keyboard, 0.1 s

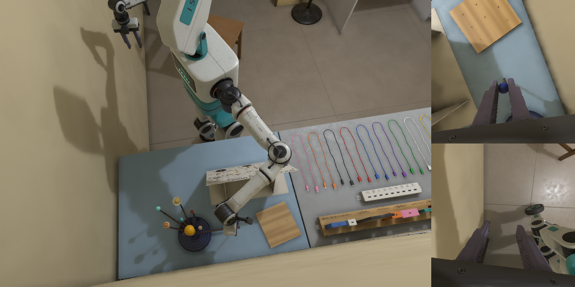R -517 1094 1108, 0 100 0, 100 0 5, 52. L 35 1223 144, 20 98 -2, -9 0 -100, 19. Base. Camera 1395, -5 91 41, 100 5 0

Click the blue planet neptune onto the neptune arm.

L> r2 x19
